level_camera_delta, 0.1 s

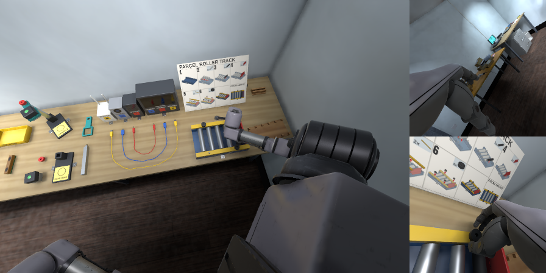R 151 846 455, 1 100 -1, 28 1 96, 34, tips 15 22 124, 23 71 125, 5 71 125, -11 40 64, -27 38 56. L -487 627 -348, 4 89 -45, 36 41 84, 96, tips 15 12 123, 26 -105 124, 5 -106 125, -16 -106 122, -40 -102 103. Base. Head -60 68. Camera 924, 0 93 37, 100 0 0

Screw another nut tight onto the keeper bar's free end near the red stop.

R500500499500444501499t500500500i500500500m500500499r500500502l500499503 L500500500500500500500t500500500 B500500500
